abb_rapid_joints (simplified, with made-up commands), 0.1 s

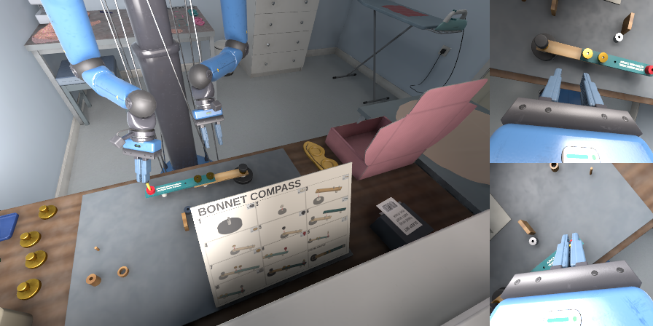R joints -17 -26 124 -26 -82 -121, 348 -233 135, 37 -34 -87, -67 -74 0, 6. L joints -53 -22 122 -20 -78 -137, 321 23 143, 49 -9 -87, -17 -98 0, 38. Torso joints 752. Base. Camera 855 -206 689, -54 38 -75, 53 85 4
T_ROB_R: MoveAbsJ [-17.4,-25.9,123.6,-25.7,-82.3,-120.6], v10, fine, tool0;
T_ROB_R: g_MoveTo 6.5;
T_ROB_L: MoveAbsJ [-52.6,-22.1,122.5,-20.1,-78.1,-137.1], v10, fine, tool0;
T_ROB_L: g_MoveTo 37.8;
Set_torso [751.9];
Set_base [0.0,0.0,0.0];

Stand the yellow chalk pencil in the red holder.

T_ROB_R: MoveAbsJ [-17.3,-25.9,122.6,-25.8,-81.5,-120.2], v40, fine, tool0;
T_ROB_R: g_MoveTo 3.7;
